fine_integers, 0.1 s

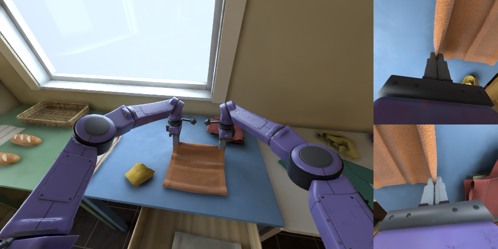R 623 -96 891, -13 0 -99, 99 2 -13, 6. L 615 142 890, -13 -1 -99, -99 -3 13, 6. Base. Head 9 41. Camera 134 13 1453, 74 11 -66, 15 -99 0
62324,-9565,89053,-21292,-21809,1357,633,61493,14176,89047,21837,-21189,-1301,575,0,0,0,1505,7211

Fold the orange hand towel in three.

61943,-9517,91232,-21269,-21783,1509,749,61114,14210,91225,21806,-21162,-1482,697,5,0,0,1501,7211
